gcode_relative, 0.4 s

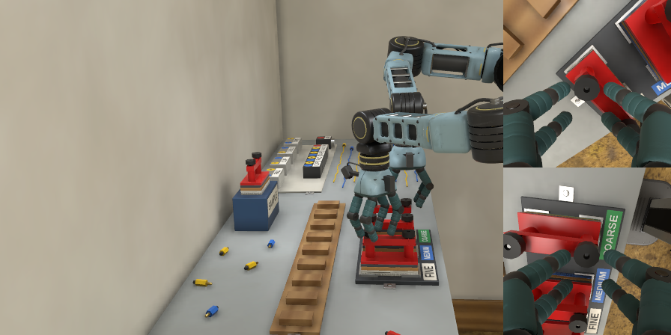R 349 39 106, 0 0 -100, -99 -12 0, 33, tips 19 -24 131, 19 25 131, -19 24 131, -19 -24 131. L 418 251 105, 0 0 -100, -68 -73 0, 33, tips 19 24 131, 19 -25 131, -19 -25 131, -19 24 131. Base. Camera 387 1659 596, 19 -95 -24, -98 -18 -6

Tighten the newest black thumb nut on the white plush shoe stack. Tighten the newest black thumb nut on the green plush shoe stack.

T1 G91 G1 X-11.4 Y-9.5 Z-0.2 A0.0 B-0.2 C47.5 S33.1
T2 G91 G1 X-2.1 Y-14.7 Z-0.2 A0.0 B-0.1 C47.4 S33.2
